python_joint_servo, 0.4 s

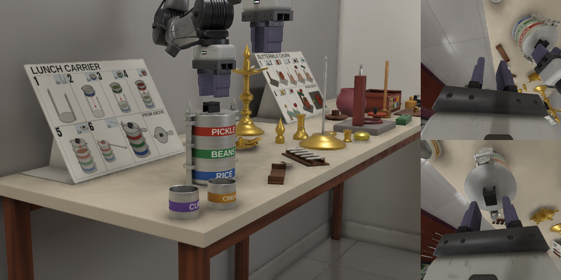R joints 5 9 -53 105 10 -100 74, 285 -6 210, 0 1 -100, -33 -94 -1, 44. L joints 56 43 -96 124 53 -81 -114, 335 152 312, 0 1 -100, -34 -94 -1, 26. Torso joints 664. Base. Camera 1327 684 331, -82 -55 -18, -56 83 0
right.servo_j([0.091, 0.163, -0.922, 1.839, 0.181, -1.754, 1.288])
right.gripper.move(0.044)
left.servo_j([0.985, 0.749, -1.680, 2.159, 0.923, -1.413, -1.997])
left.gripper.move(0.026)
torso.move(0.664)
base.move(0.000, 0.000, 0.000)

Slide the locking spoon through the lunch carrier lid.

right.servo_j([0.027, 0.138, -1.086, 1.925, 0.125, -1.839, 1.239])
right.gripper.move(0.026)
left.servo_j([0.986, 0.749, -1.680, 2.159, 0.924, -1.414, -1.997])
